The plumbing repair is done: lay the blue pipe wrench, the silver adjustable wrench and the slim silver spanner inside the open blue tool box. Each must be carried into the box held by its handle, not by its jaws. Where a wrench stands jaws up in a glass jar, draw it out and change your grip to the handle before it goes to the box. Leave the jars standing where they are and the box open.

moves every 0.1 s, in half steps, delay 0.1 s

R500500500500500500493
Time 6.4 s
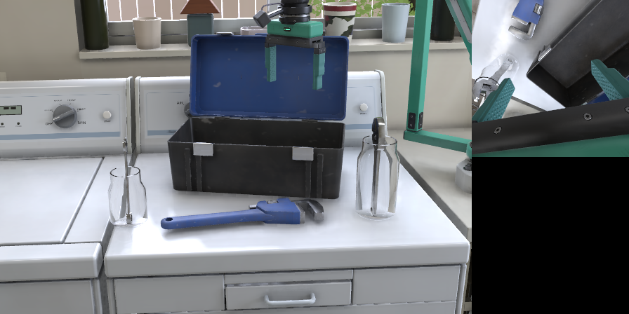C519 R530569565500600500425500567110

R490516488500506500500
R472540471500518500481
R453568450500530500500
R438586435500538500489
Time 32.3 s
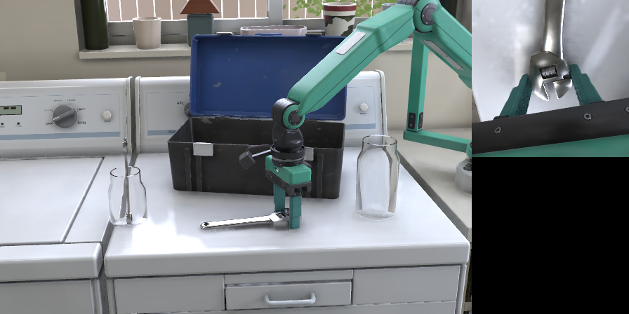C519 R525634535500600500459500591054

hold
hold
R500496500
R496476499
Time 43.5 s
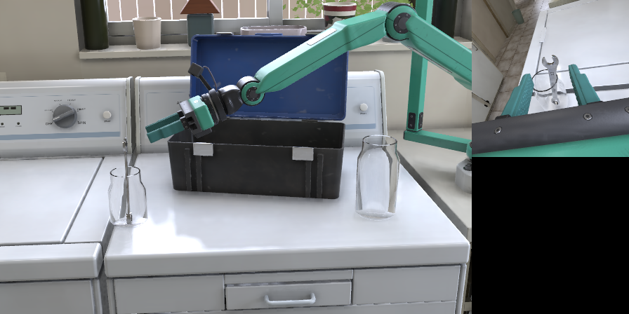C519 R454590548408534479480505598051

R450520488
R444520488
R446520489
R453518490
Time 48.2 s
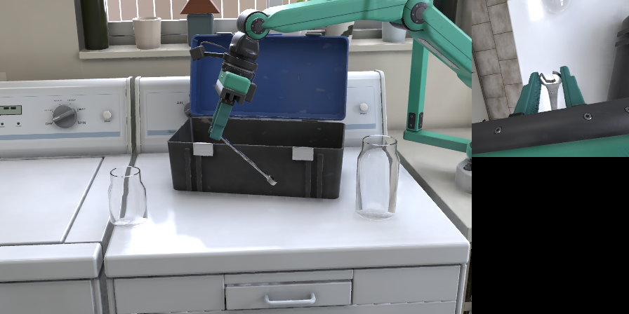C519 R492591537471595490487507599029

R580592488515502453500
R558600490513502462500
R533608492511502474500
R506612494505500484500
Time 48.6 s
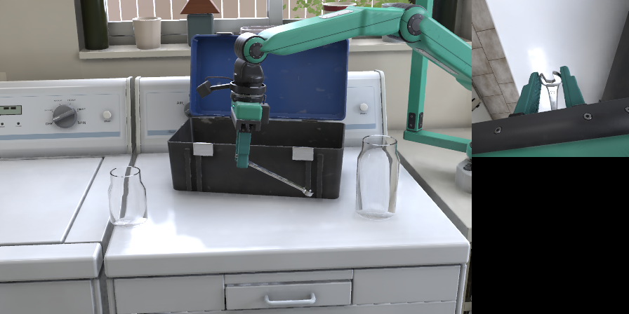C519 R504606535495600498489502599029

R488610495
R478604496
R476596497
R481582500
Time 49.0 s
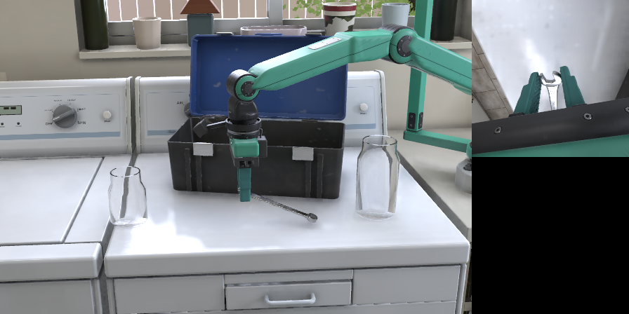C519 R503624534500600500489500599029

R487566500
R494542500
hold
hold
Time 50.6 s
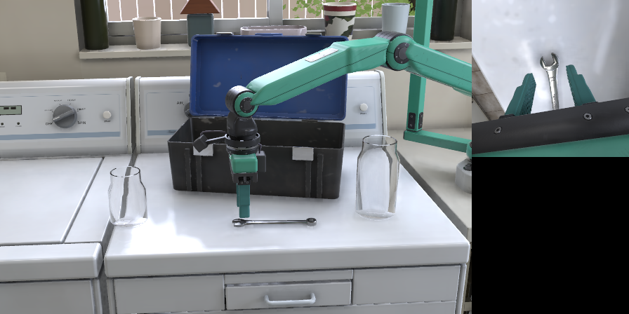C519 R506625534499600500492500600042

R587468498500520500500
R571484501500518500500
R546492500
hold
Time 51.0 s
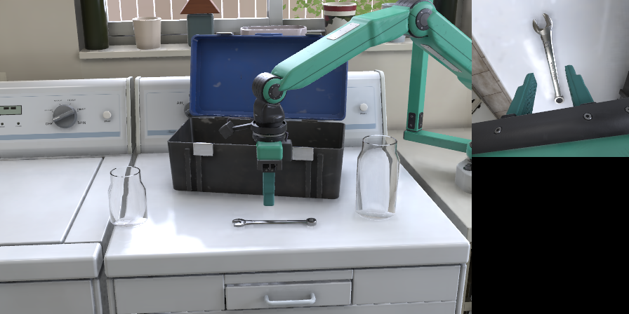C519 R517621533499600500502500600042

hold
hold
hold
R501528502
R499554503500502500500
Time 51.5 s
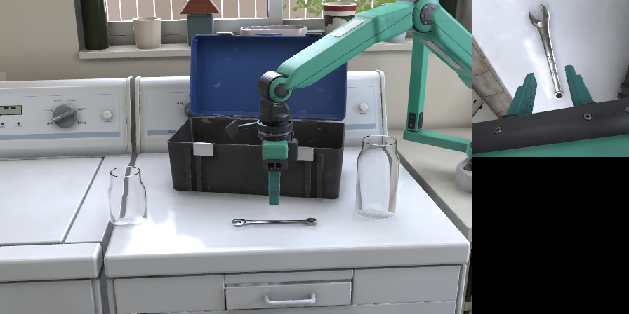C519 R519621533499600500502500600042

R499572503500504500500
R499572503
R501554502
R501536502
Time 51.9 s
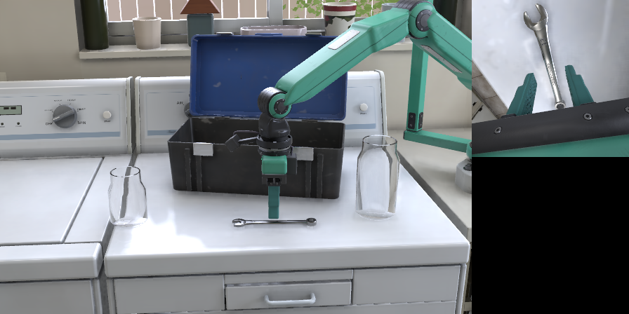C519 R518631534499600500504500600042

hold
hold
hold
R500502500500500500460
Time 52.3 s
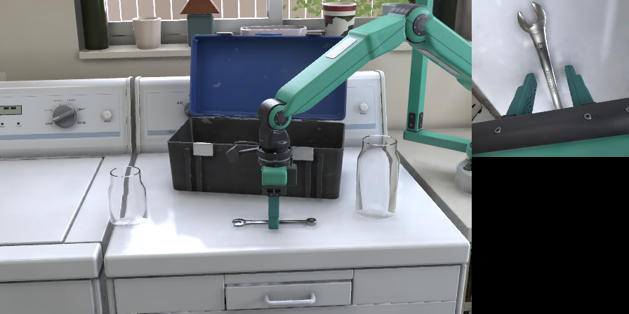C519 R518634534499600500504500600042

R500500500500500500460
R500500500500500500460
R500500500500500500465
hold
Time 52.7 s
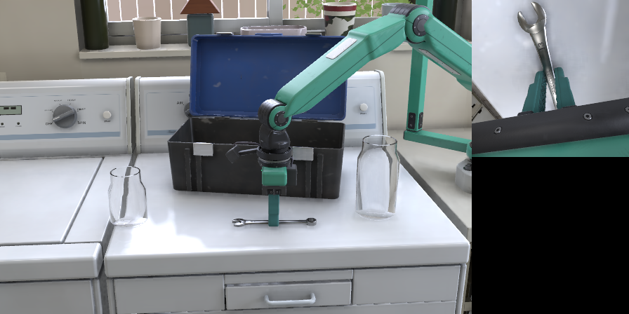C519 R518634534499600500504500600013

hold
R500496500
R500478500
R500454500
R500430500
R500418500
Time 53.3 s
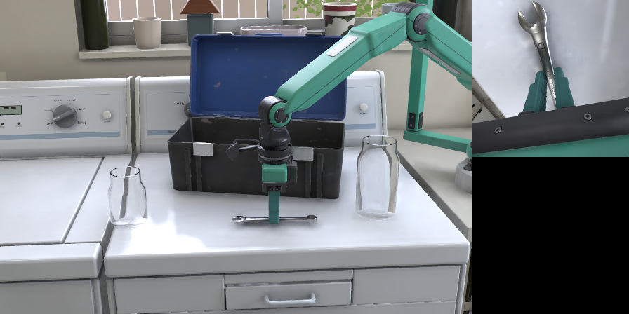C519 R518630534499600500504500600013

R500422500
R500434500
R500458500
hold
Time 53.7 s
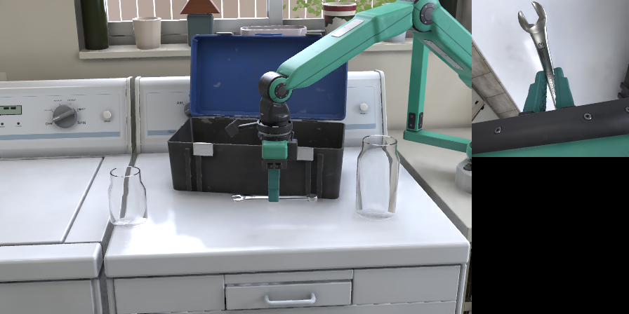C519 R518619534499600500504500600013

hold
R500496500
hold
hold
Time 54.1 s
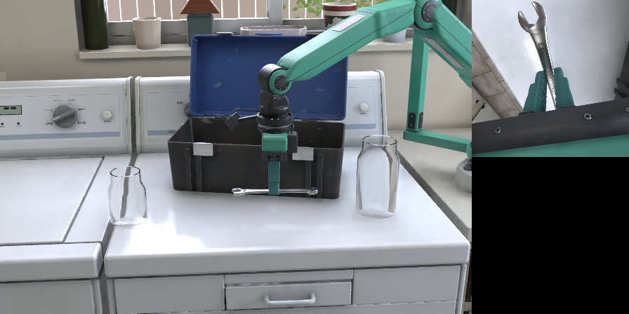C519 R519617534499600500504500600013

R491474519500498500500
R482448543499494498500
R469422570499488498500
R463414589501486497500
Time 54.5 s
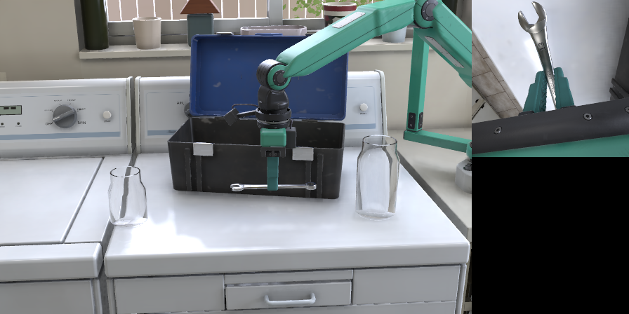C519 R517612538499600500502500600013

R455412604500484500500
R453418613500484500500
R452434622500484500500
R450452631501486502500
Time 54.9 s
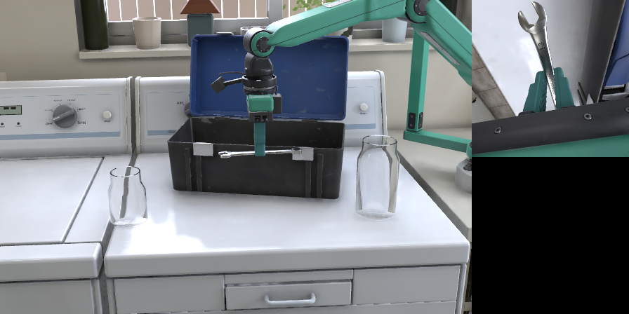C519 R510599554500600500494500600013

R450474637501488502500
R451492639499488504500
R450514637501488504500
R450532635501488502500
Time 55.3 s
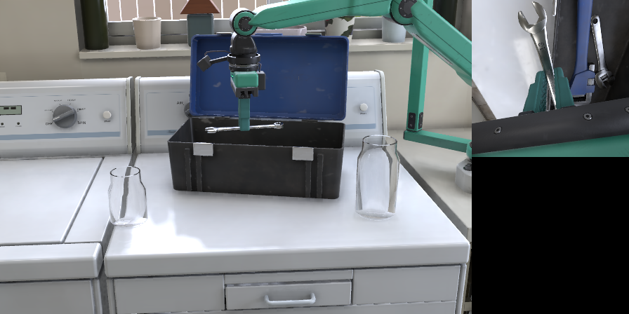C519 R502594576498600500486500599013

R449546631501488502500
R449560627500488500500
R455576612500488500500
R463594595499490498500
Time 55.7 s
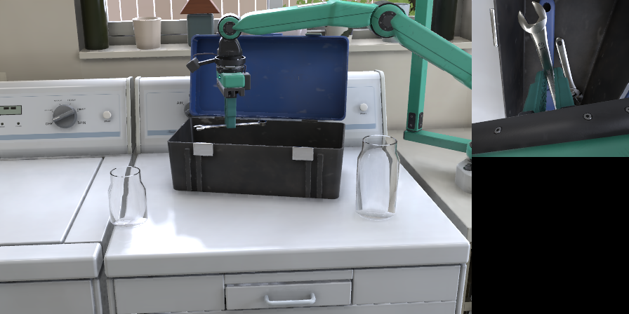C519 R494602596498600500480500598013

R474610565
R485618538499496498500
R493612517
R496598508
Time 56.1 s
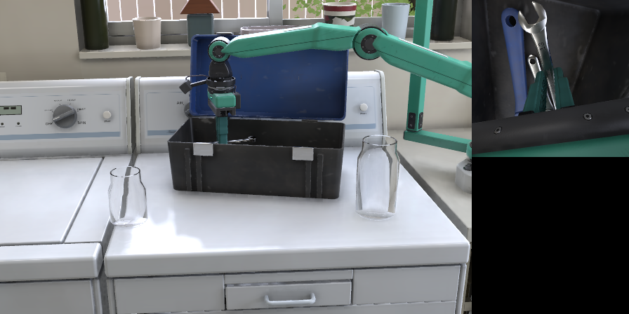C519 R490619607499600500476500597013

R499578503
R500558500
R500536500
hold
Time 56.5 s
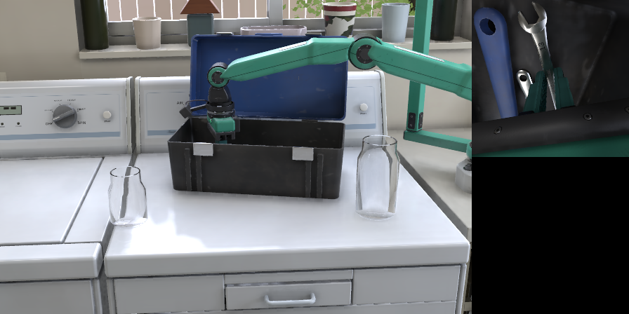C519 R489631607500600500476500597013

hold
R500502500
hold
hold
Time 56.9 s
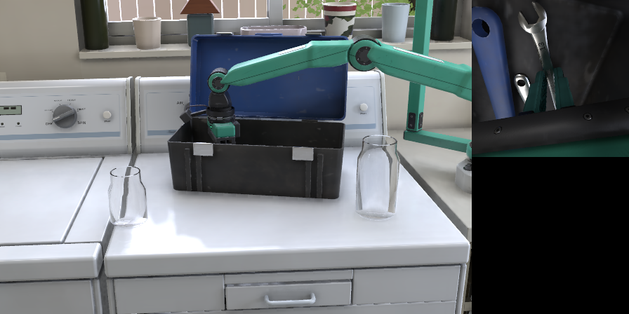C519 R489633607499600500476500597013

R500500500500500500510
hold
hold
hold
R500486500
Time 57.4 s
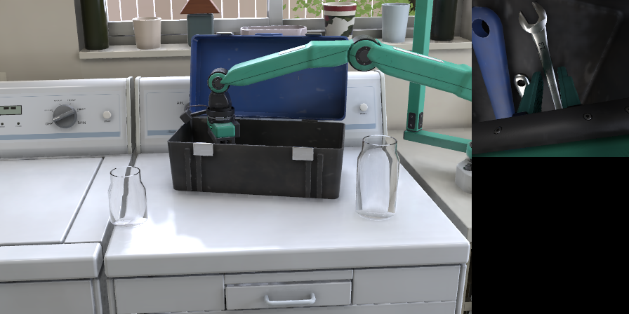C519 R489633607499600500476500597023

R500458500
R500426500
R500400500501500502500
R500386500501500502508
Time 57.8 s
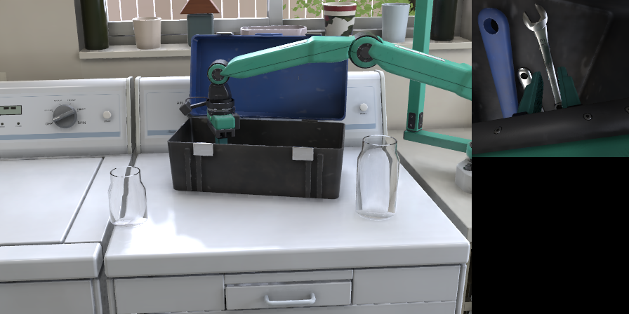C519 R489624607499600500476500597023

R500378500501500504500
R500376500500500508526
R500374500502500512500
R498384501502500512511
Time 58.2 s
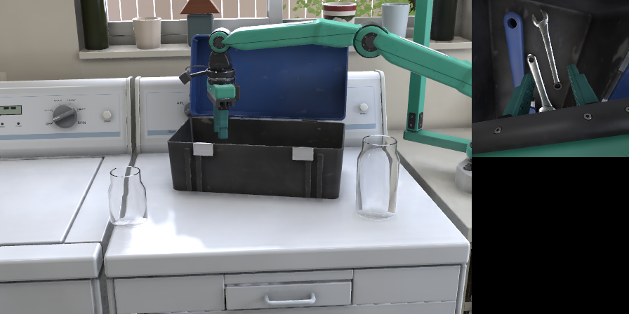C519 R489604607495600500476498597049

R498404501502500512500
R498432501501500510500
R500460500
hold
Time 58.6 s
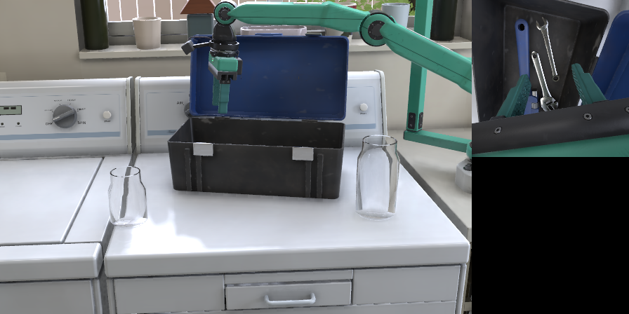C519 R489591607489599501476496597060

hold
hold
hold
hold
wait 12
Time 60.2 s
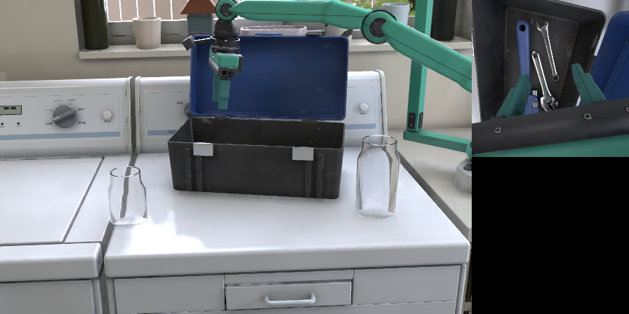C519 R489590607489599501476496597060

done
